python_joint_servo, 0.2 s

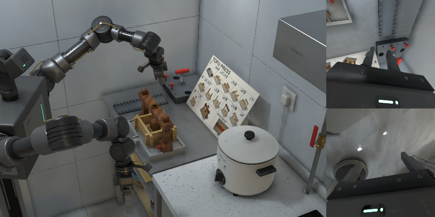R joints 126 17 -130 103 -73 18 150, 548 -266 137, 11 -31 -94, 23 -92 33, 110. L joints 128 39 -136 77 -83 10 -49, 588 527 193, 11 37 -92, -23 91 34, 34. Torso joints 649. Base. Camera 777 -1365 1316, -8 82 -56, 100 9 0
right.servo_j([2.196, 0.298, -2.277, 1.793, -1.273, 0.306, 2.625])
right.gripper.move(0.110)
left.servo_j([2.231, 0.673, -2.369, 1.345, -1.445, 0.177, -0.861])
left.gripper.move(0.034)
torso.move(0.649)
base.move(0.000, 0.000, 0.000)

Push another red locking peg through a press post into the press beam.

right.servo_j([2.195, 0.298, -2.277, 1.793, -1.272, 0.304, 2.626])
left.servo_j([2.188, 0.679, -2.427, 1.288, -1.435, 0.044, -0.606])
torso.move(0.650)
